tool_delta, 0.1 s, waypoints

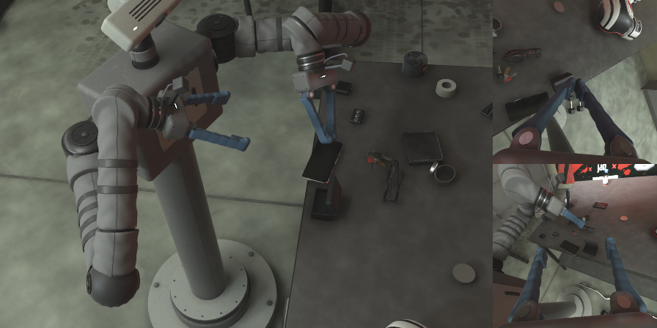R -110 851 841, 82 49 29, 30 7 -95, 124. L 96 970 884, 17 79 -59, -70 -33 -64, 0. Camera 1199, -7 76 64, 100 10 0

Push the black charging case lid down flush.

R500500500500500500500 L497470594524486475500
